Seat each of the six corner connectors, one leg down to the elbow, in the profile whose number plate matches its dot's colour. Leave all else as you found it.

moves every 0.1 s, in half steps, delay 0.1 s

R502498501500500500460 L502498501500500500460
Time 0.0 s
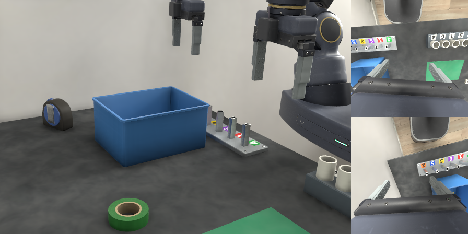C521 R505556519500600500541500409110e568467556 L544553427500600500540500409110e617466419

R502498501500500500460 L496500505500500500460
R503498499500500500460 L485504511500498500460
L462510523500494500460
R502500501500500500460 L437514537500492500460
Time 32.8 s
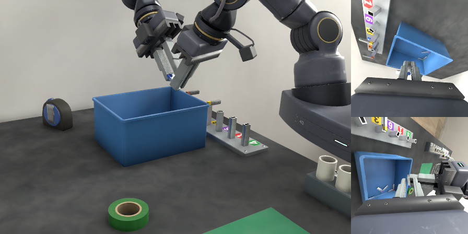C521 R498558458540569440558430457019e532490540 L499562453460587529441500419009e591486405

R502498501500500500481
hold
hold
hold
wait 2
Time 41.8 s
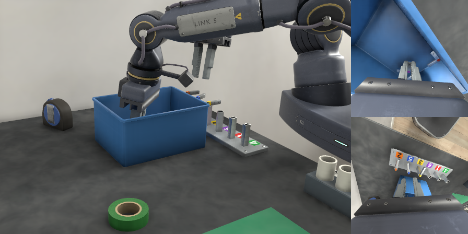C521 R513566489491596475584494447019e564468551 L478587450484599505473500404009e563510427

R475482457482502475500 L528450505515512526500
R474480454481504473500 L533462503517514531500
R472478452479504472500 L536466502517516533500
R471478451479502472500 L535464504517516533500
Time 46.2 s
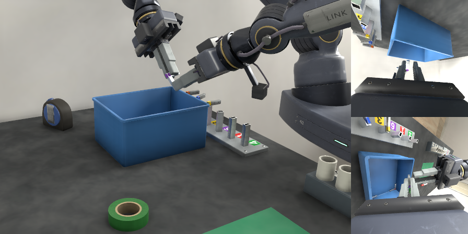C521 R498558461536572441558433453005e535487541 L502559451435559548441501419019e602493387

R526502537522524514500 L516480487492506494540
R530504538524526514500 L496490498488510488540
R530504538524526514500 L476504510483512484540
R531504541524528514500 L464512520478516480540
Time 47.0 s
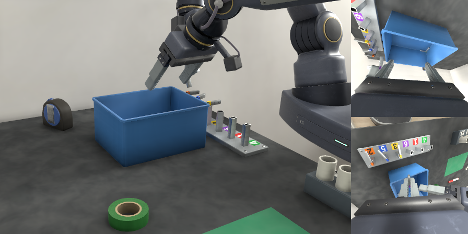C521 R509561477498593463542467415005e561468546 L491561455462584539426497433100e583498399

R532514542526528515500 L451518523473518476500
R531516541526528515500 L455516520474516478500
R532516542524528514500 L460514518477514482500
R536514534523526512500 L468510515480512485500
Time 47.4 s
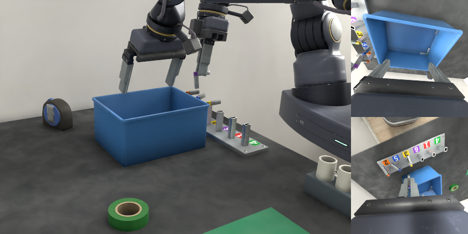C521 R515564486482597482526487404005e570465546 L481565460481595526418499443106e566507418

R536510517521522511500 L479506509487508490500
R539508484516518509500 L490502504493504495500
R543504440508510506500
R543506418
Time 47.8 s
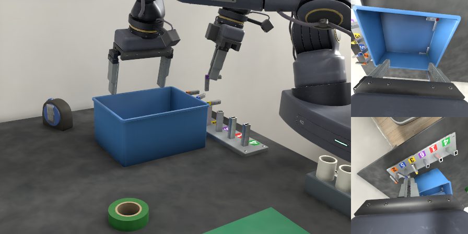C521 R523566483474597496514500401005e572463540 L478566461487597521416500446106e561512428

R538514420
R526524444
R515528474
R506522492
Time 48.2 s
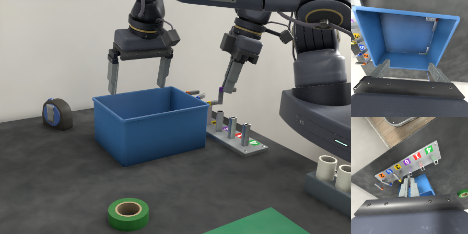C521 R528571471474597497514500401005e570464529 L478566461487597521416500446106e561512428

hold
hold
hold
hold
R501502503 L499512502
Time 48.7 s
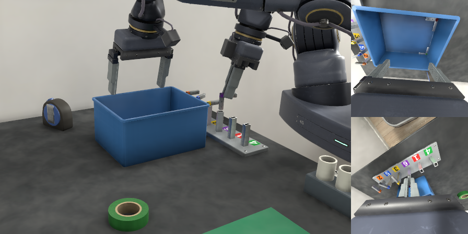C521 R528572471474597496514500401005e569465528 L478566461487597521416500446106e561512428

R501504503e492504499 L497528501
R502506501e491504496 L495554502498500499500
R503508499e492504494 L491574501
R502508501 L490586502
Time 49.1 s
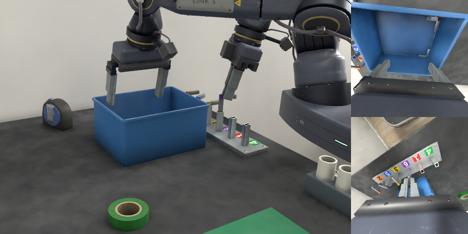C521 R528574471474597496514500401005e568465527 L476577461487597520416500446106e559517428

R502506501 L488582502
L492560503
L497538501
L500516500
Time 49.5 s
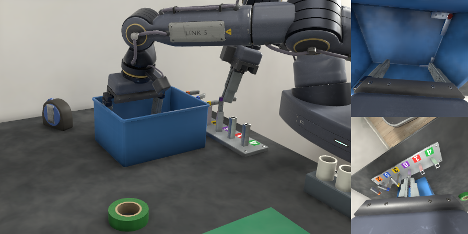C521 R528575471474597496514500401005e568465527 L474591461487597520416500446106e557524429

hold
R502500501
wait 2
R502504501 L500502500500498500500
R502510501 L497506501
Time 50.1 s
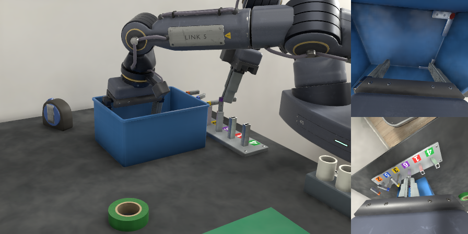C521 R528575471474597496514500401005e568465527 L474591461487597520416500446106e557525429

R502520501 L499508502
R502526501 L502504501500500500460
R504524502502502501500 L506502500500500500460
R504518502502502501514 L511502500500500500460
